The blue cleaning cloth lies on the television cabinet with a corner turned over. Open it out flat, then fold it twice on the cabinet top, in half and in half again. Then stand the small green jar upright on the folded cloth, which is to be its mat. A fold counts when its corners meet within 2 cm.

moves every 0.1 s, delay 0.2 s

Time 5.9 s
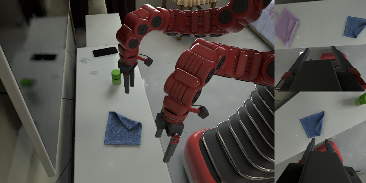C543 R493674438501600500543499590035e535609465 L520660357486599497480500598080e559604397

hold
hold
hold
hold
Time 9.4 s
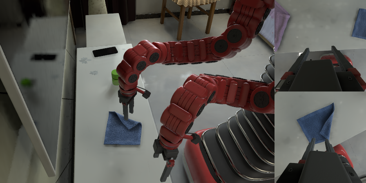C543 R492705429500600500548500588035e534638455 L521690357486599497480500598080e559633397

R501524500e500525500 L501524500e499526499
R501523500e500524500 L501523500e499525499
R500519500e499521500 L500519500e498522500
R500513500e499517501 L500513500e497517500
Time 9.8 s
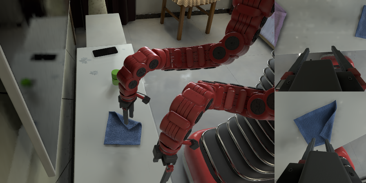C543 R492713429500600500547500588035e534646455 L521698357486599497480500598080e559641397

Re499510500 Le497511500
hold
R501500500 L501500500
hold
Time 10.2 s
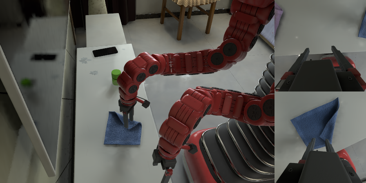C543 R492718429500600500547500588035e533652455 L521703357487599497480500598080e559646397

hold
hold
R500507501500499500500
R500514502
R500520503
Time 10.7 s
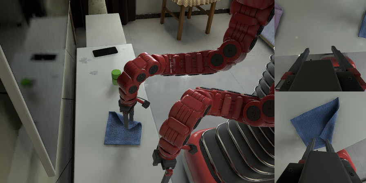C543 R492718429500600500547500588035e533652455 L521703357487599497480500598080e559647397

R500521502500499501500
R501519501499499501500
R501517500
R500515501
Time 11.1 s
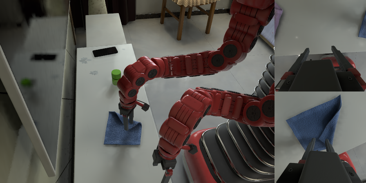C543 R492724430500600500547500588035e534655455 L521703357486599497480500598080e559647397

R500513501
R501509500
hold
hold
